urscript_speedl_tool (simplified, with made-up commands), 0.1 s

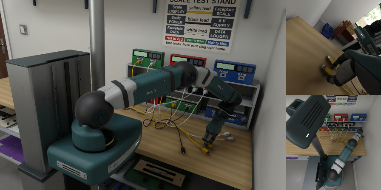R 343 561 831, -9 99 11, -76 0 -65, 11, tips 15 28 124, 16 65 125, 6 43 73. Base. Camera 584, 2 37 93, 100 -5 0

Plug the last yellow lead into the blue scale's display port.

speedl(in_tool([0.013, -0.002, 0.024, 0.00, 0.00, 0.00]), a=5)
rq_move(234)
set_thumb([0.000, 0.000, 0.000])
set_index([0.000, 0.000, 0.000])
set_middle([0.000, 0.000, 0.000])
set_base([0.000, 0.000, 0.00])
